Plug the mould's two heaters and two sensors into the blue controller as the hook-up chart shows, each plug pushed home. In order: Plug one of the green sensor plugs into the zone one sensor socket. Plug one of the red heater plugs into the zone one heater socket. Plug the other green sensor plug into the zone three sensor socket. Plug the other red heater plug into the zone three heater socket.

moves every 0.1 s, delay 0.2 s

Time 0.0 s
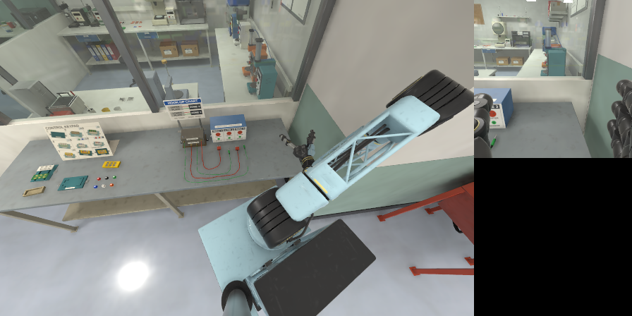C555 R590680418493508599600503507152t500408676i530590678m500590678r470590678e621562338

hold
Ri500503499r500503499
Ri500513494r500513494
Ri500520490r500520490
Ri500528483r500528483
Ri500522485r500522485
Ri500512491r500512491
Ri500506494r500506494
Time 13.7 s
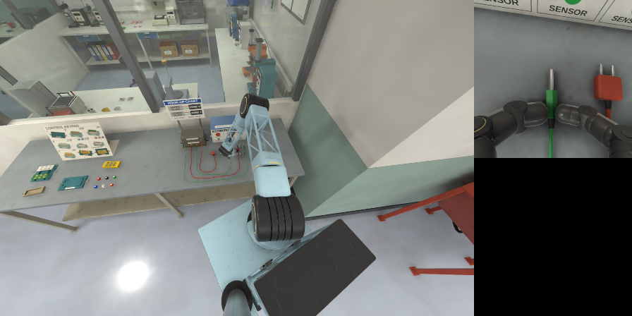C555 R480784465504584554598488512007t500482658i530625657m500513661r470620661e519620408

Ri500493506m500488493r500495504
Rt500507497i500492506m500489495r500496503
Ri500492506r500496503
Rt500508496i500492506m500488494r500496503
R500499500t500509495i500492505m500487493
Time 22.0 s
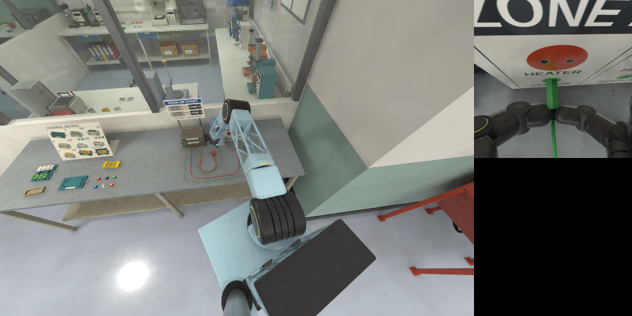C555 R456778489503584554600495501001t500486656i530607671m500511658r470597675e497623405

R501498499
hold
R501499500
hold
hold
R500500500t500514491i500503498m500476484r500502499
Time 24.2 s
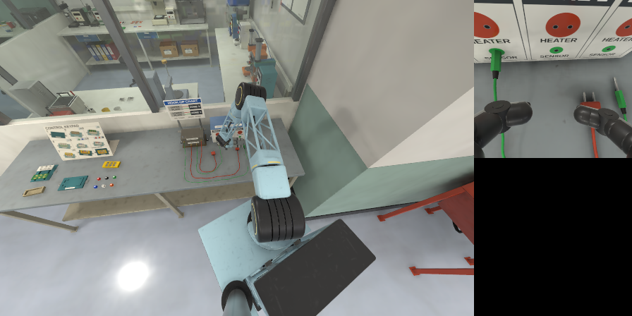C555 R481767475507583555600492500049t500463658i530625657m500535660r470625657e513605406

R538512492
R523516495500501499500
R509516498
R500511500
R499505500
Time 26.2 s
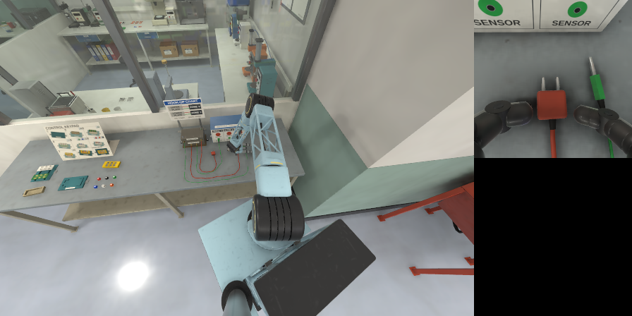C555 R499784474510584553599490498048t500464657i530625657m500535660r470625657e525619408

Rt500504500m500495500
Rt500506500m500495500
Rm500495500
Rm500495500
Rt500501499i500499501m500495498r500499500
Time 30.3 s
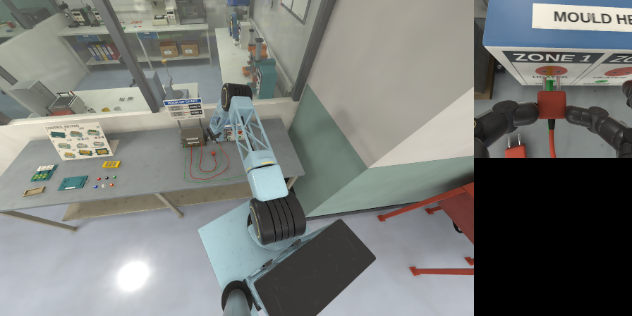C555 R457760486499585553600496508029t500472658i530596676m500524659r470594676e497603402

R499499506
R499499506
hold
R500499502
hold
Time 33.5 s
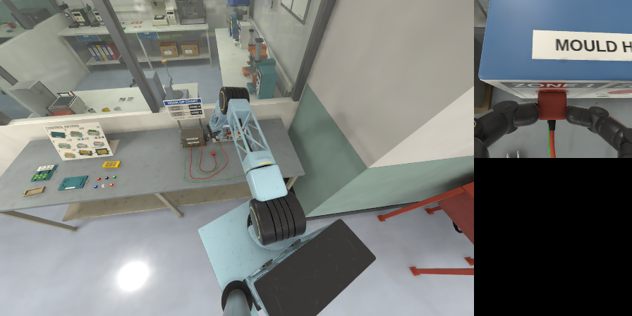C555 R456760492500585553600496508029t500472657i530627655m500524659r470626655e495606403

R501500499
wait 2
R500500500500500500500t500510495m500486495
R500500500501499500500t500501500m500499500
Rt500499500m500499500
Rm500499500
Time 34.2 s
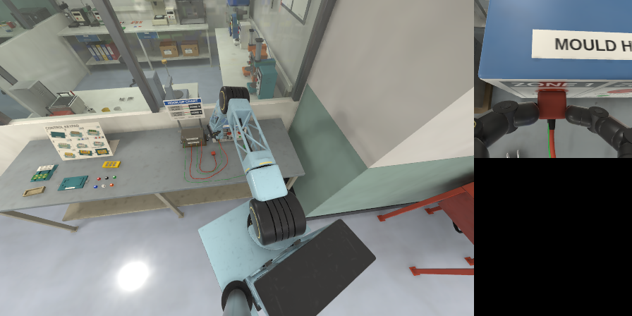C555 R456760492500585553600495508029t500472658i530627655m500524659r470626655e495606402

Rt500499499m500499500
R500498499m500501500
R501489494t500496500m500505500
R504481488t500495500i500499501m500506500r500499501
R514477479499500499500t500496500i500498502
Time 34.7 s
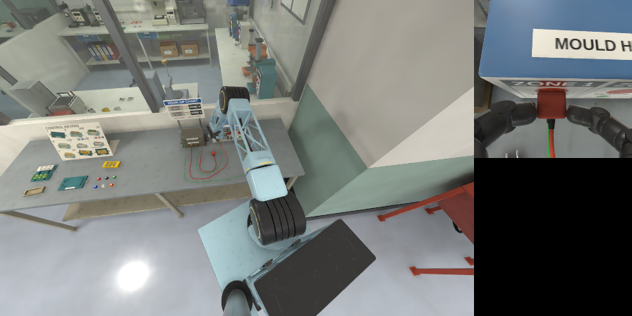C555 R456760492499584554600495508034t500469658i530627655m500526660r470626655e495605402

R526481475t500499500m500502500r500499501
R540489480498499499500r500499501
R553497489498498498500
R558501494497497497500
R558502494497498497500
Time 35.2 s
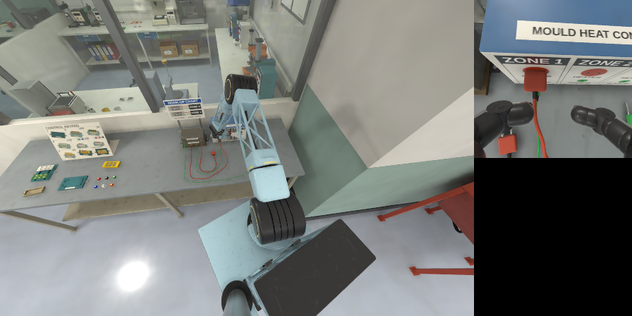C555 R466751483500585553599494509043t500466658i530625656m500532660r470625656e504592402

R557502493497498498500
R558501494498498498500
R558501495498498497500
R555505494498498497500e537498499
R544518495498498498500e534511502
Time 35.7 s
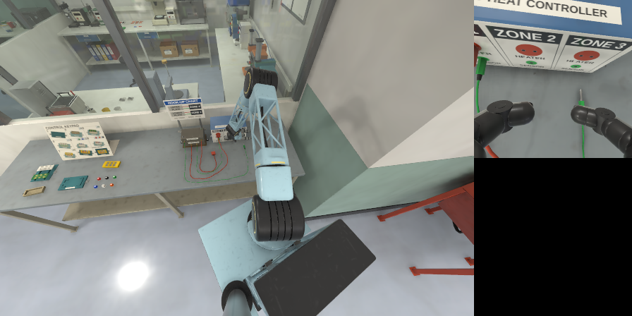C555 R496751479502587550599490513042t500466658i530625657m500532660r470625657e524587402

R532531497498499499500e527526506
R517541499
R505543499
R500535499
R499524500
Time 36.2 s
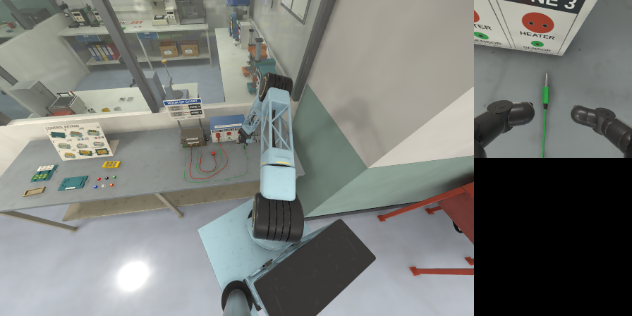C555 R516763477503588547598488517042t500466658i530625657m500532660r470625657e539596404

R499513500
R499506499
R500501500
hold
hold
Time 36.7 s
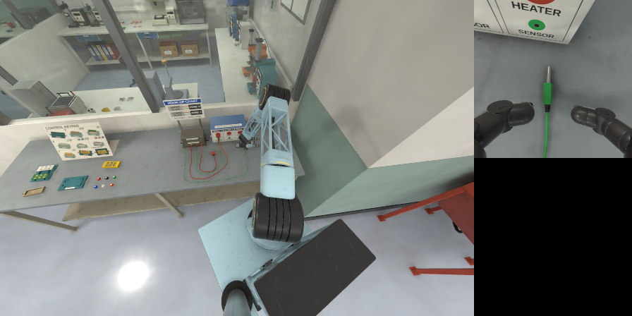C555 R516774477503588547598488516042t500466658i530625657m500532660r470625657e540607406

hold
R498506505t500505500m500497500
R497513510t500506500m500495500
R497517509m500495500
R499515504t500504500m500495500
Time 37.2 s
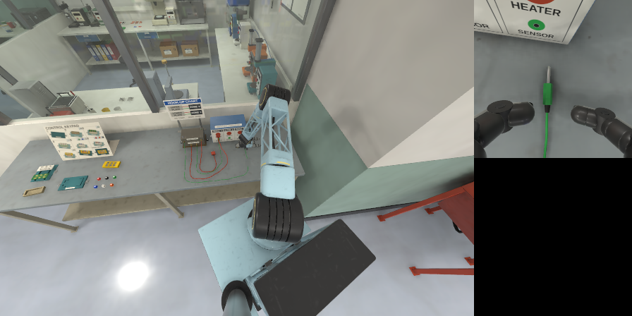C555 R516775478503588547598488516041t500467658i530625657m500531660r470625657e540608406

R501512501t500503500m500496500
R501511500
R500510500t500500499i500499501m500497499
R500507500t500505497i500495504m500489495r500497503
R500504500500499500500t500501500i500499500m500500501r500499500
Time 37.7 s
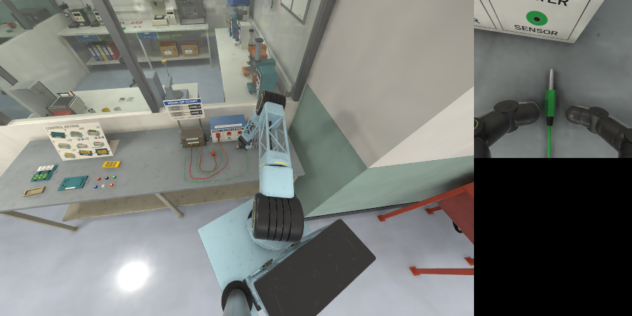C555 R515783480503588547598488516028t500473658i530625657m500524660r470625657e538616407

R500501500t500503499i500498501m500495499r500499501
Rt500499502i500503497m500505503r500502498
hold
Ri500502499
Rr500502498
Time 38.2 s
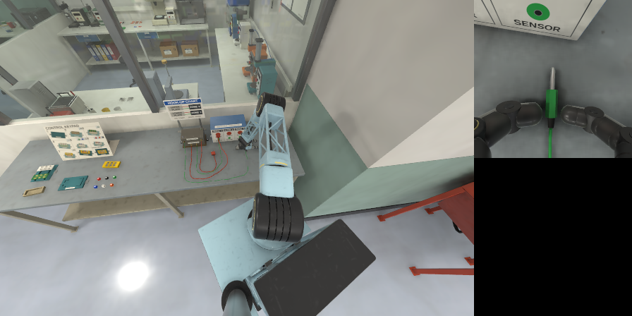C555 R515785480503588547598488517021t500475657i530622658m500519659r470625657e538618407

Rm500501500
Rt500498501
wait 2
Rt500498501
R500500500t500502501m500497500r500502498
Rt500505501m500495500
R499499500t500505500m500495500
Rt500504500m500495500
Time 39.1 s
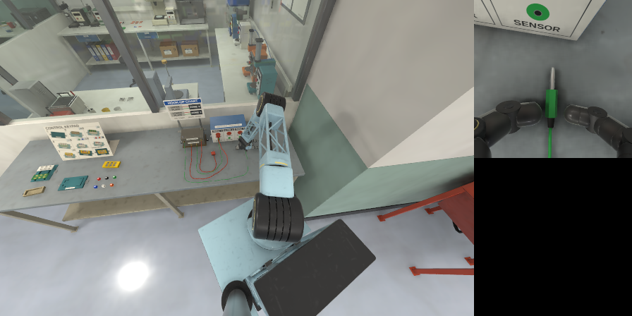C555 R515785480503588547598488517025t500475658i530624657m500523660r470623659e538618407

Rt500503500m500495500
Rt500503500m500495500
Rt500504500m500495500
Rt500504500m500495500
Rt500504500m500495500
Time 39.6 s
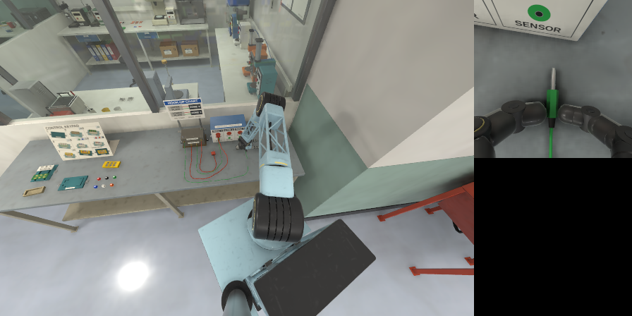C555 R515784480503588547598488517012t500480658i530624657m500515660r470622660e538618407

Rt500500499m500498499
Rt500504497i500497502m500492495r500501499
Rt500507494i500494505m500487491r500497503
Rt500509494i500493506m500485490r500493506
Ri500492506r500492507
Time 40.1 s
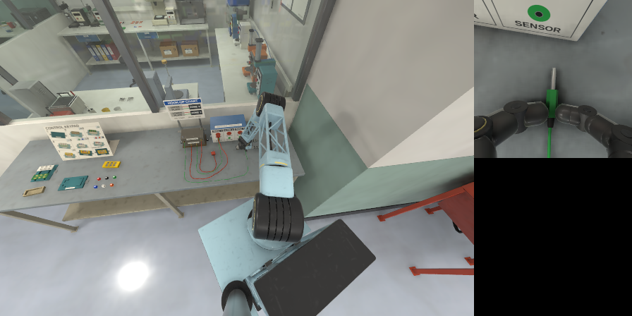C555 R515784480503588547598488517007t500482659i530624658m500512661r470621660e538618407

Rt500511494i500492506m500484490r500492506
Ri500492506r500493505
R500498500i500492505
R500493500i500492505
R500485500500501500500i500492505r500499501
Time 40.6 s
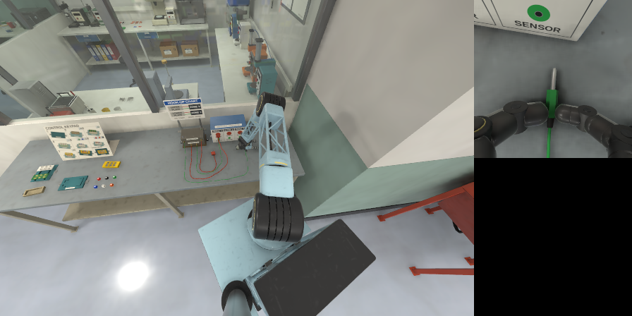C555 R515784480503588547598488517007t500482658i530612667m500512661r470611668e538617407

R500476501500501501500i500492505
R496474502499502502500
R488481506499504503500
R482491509498504503500
R482497509498504502500
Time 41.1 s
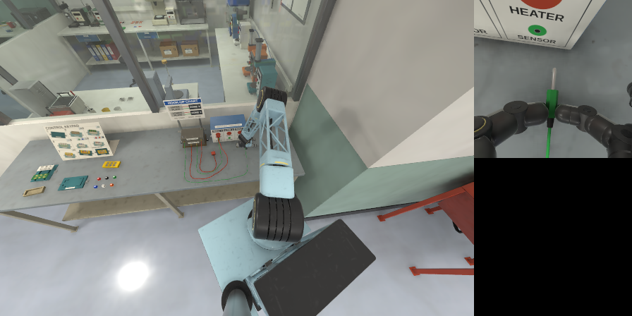C555 R515776481503588547598489516007t500482658i530601674m500512661r470608670e537609407

R487498508499503502500
R493499504
hold
hold
R499500500
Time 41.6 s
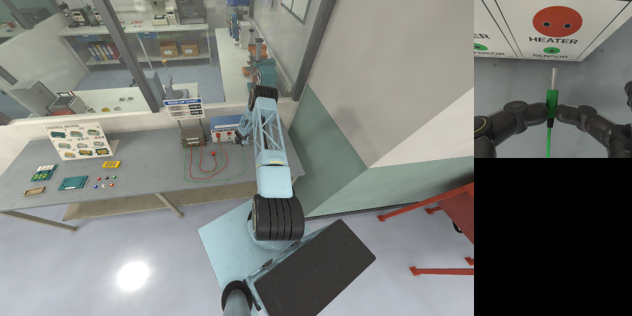C555 R508773484502589545599493510007t500482658i530599675m500512661r470608670e527607407

hold
hold
hold
R500500501
R500500503500499500500
R500501505500498500500
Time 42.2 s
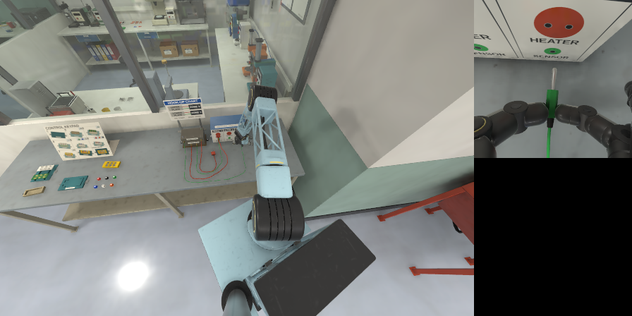C555 R507774485502589545599493510007t500482658i530599675m500512661r470608670e527608407

R500502505500497500500
R499502505500497500500
R500501505500498500500
R499501506500498500500
R499501505500498500500
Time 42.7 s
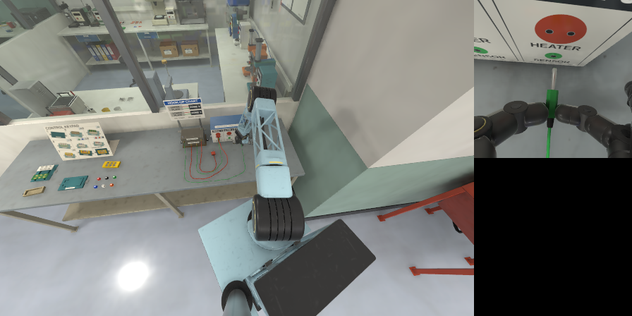C555 R507774487500589545599493514007t500482658i530599675m500512661r470608670e526609407

R499501505500498500500
R499500506
R499500506
R499500506
R500500506
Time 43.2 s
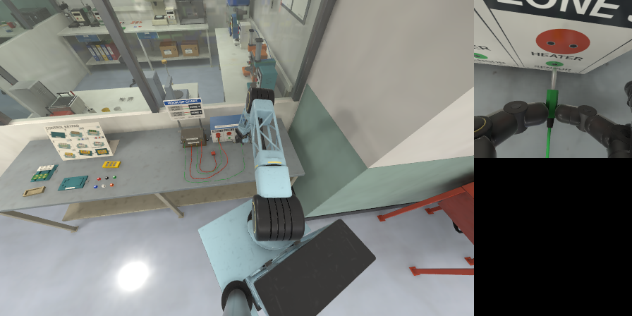C555 R507775490499589545598493517007t500482658i530599675m500512661r470608670e524610407

R499499506
R499499506
R500499506
R499500506
R499499507501500500500
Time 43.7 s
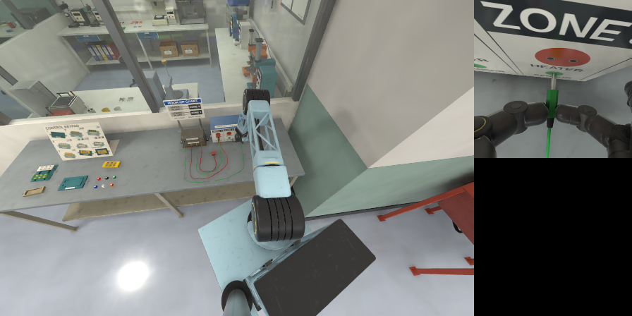C555 R507775493499589545598493517007t500482659i530599675m500512661r470608670e520612407

R499499507
hold
hold
Rt500509495m500487492
R501500500t500504498m500494497
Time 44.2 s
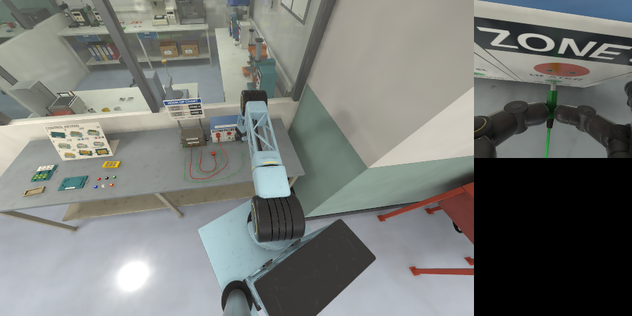C555 R506775495498589545598493517005t500483658i530599675m500511660r470608670e517613407

Rt500499500m500499500
Rm500501500
Rt500499500
Rt500498500m500502500
R500500500t500497500m500503500
R500500499t500494500i500506497m500507500r500504497
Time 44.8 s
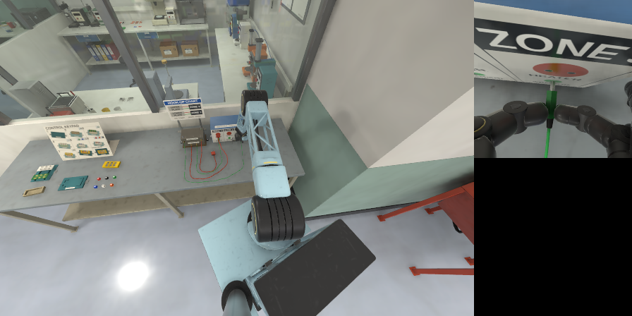C555 R506775495498589545598493517007t500482658i530599675m500512660r470608670e518613407

R500502495500503500500t500496499i500514491r500509494
R501505492500505501500t500499499i500518488m500505500r500509493
R500507491501505501500i500516489r500509493
R501507494501504501500i500512490r500505496
R501504496i500507494
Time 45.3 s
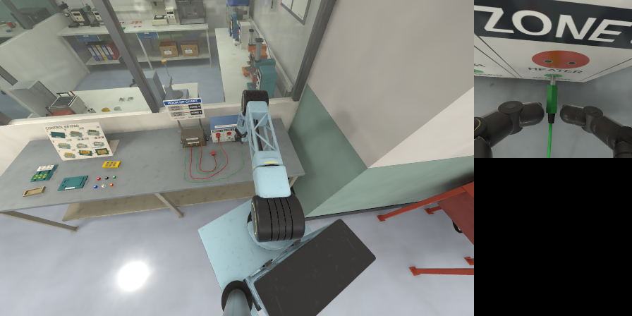C555 R507776493500589546599494512018t500478658i530614666m500519660r470615665e519613407

Ri500505496r500505496
R500500500i500503497r500505495
Ri500504496
Rt500502500m500498500
R500500499t500505500m500495500
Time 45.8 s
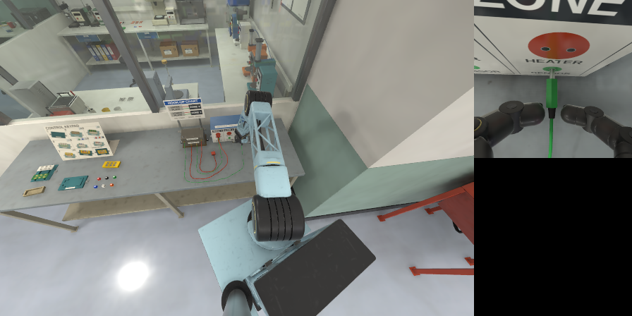C555 R507778492501589546599494509018t500478657i530622659m500519660r470621660e522614408

hold
Rt500504500m500495500
Rt500503500m500495500
R500500500t500503500m500495500
R500500501t500498500m500495500
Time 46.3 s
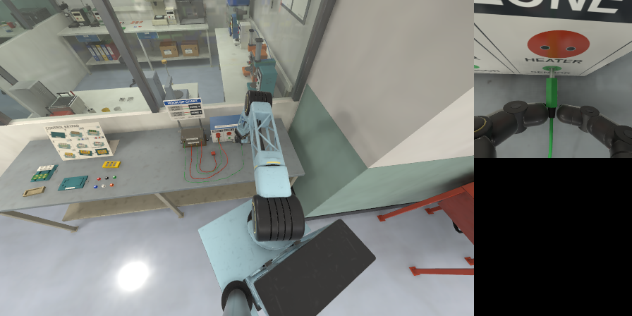C555 R507778492500589546599494510008t500483658i530625657m500514660r470619662e523614407

R500500503t500502498i500499501m500495497r500505496
R499500505t500509494i500494505m500486490r500502498
R499500506t500516491i500493506m500478484r500498502
R499499507t500516491i500492506m500476483r500493505
R499499508t500516491i500492506m500475483r500493506
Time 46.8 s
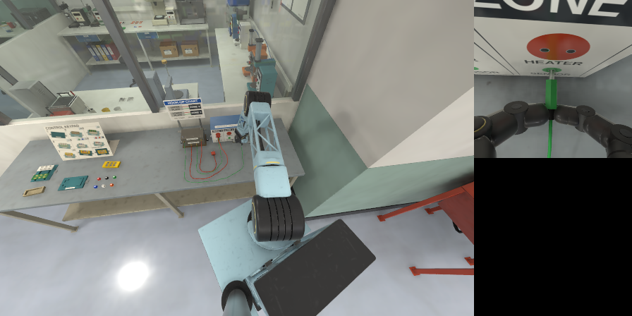C555 R507778493500589546599494510003t500484656i530622659m500510659r470620662e522615408

R498499510i500492506r500493505
R499498511t500515492i500492505r500492505
R499499510i500492505r500492505
R498499509i500492505r500493504
R499499509i500492505r500493504
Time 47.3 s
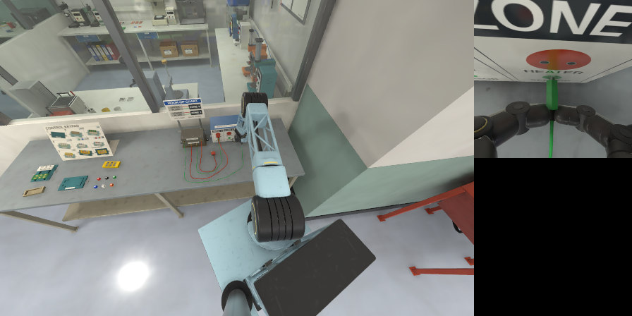C555 R506778495500589546599495510001t500486656i530609668m500510658r470608670e518616407

R499498508i500492505
R499498507i500492504r500495502
R500499505
R500499503r500497501
R501499501i500498501r500496502
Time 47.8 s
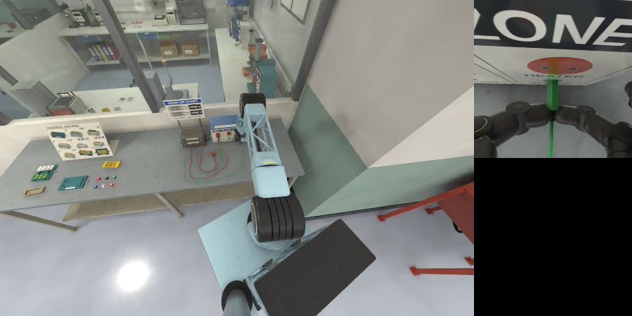C555 R506778496500589546599495510001t500486655i530598675m500510658r470599675e516616408

R501499499
hold
hold
hold
R500500501t500507496i500507496m500485490r500508496
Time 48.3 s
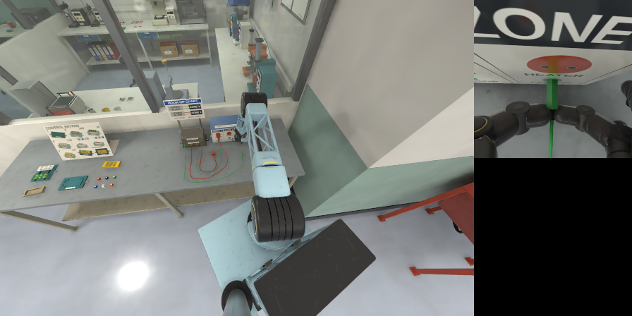C555 R506778495501589546599494510001t500486656i530595676m500510659r470595676e518616407

Rt500491501i500517491m500507498r500517491
Rt500480503i500522486m500522501r500528482
Rt500478503i500520487m500526502
R500498499t500482503i500515489r500512491
R500490494t500491502m500508501r500505495
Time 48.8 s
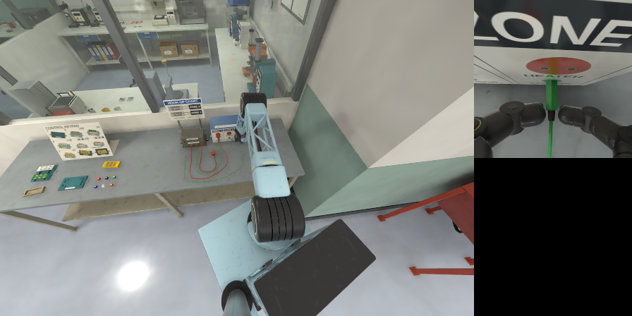C555 R506778496501589546599494510023t500475657i530613666m500522659r470616664e517616407

R501478490
R503464487
R502455485t500500499i500501499
R496452482t500501498
R489456480499499500500
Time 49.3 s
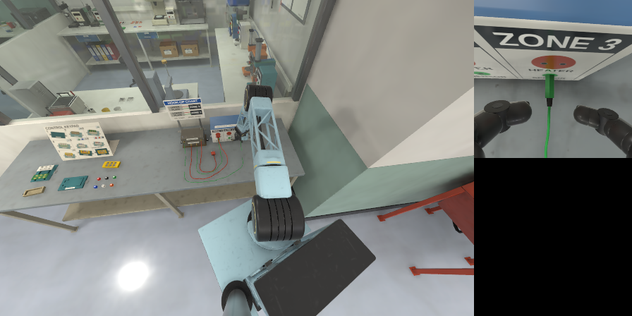C555 R507767491501588547599494509049t500462660i530624657m500535660r470624657e522607406

R472472477499497499500
R458489476499495499500e481484494
R448500475499495499500e477495497
R448501476500495499500e473497497
R448500475500495499500e470497496
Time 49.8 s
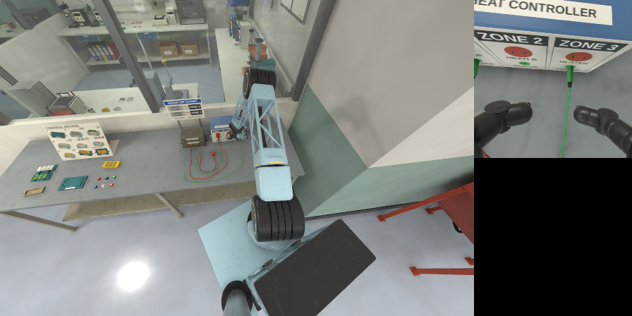C555 R494752481499589546599494514048t500464658i530625657m500535660r470624657e521587402

R448500475500495499500e469498495
R449500476500495499500e467499494
R449501476500494499500e466499493
R449501475500495498500e466500492
R451504476500495499500e466503492
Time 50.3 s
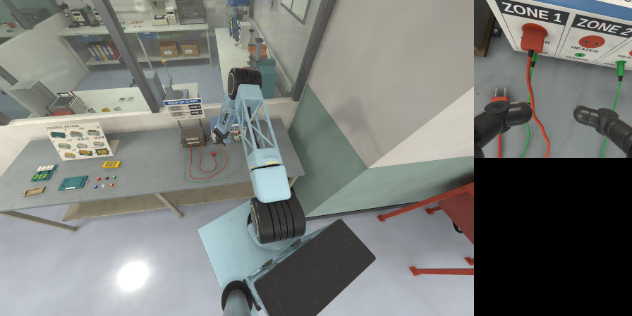C555 R467752468497588547597492523048t500464658i530625657m500535660r470624657e505586400

R460516481500496499500e473515497
R472530487500497499500
R486540494
R496542498
R501534499
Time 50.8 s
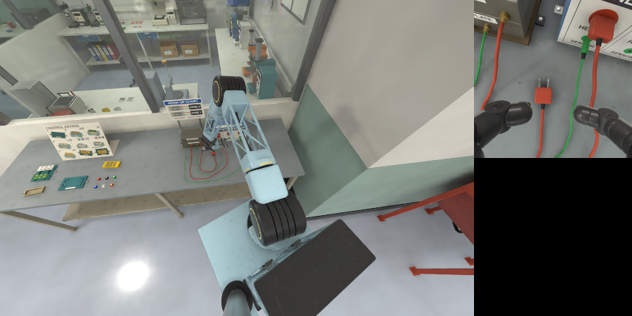C555 R447761458495589546595489530048t500464658i530625657m500535660r470624657e490592398

R501524500
R500512501
R500506500
R500501500
hold
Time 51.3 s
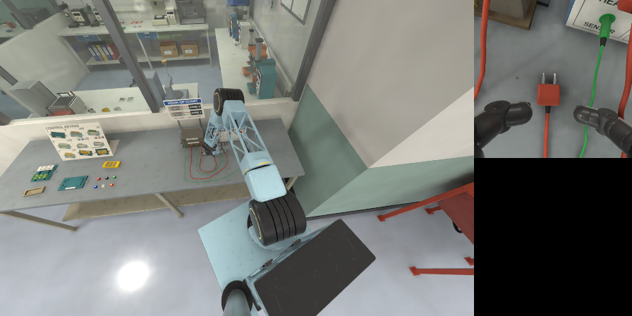C555 R446774458495589546595489530048t500464658i530625657m500535660r470624657e489607401

hold
hold
R498508505
R496516510
R497521508
R499520503
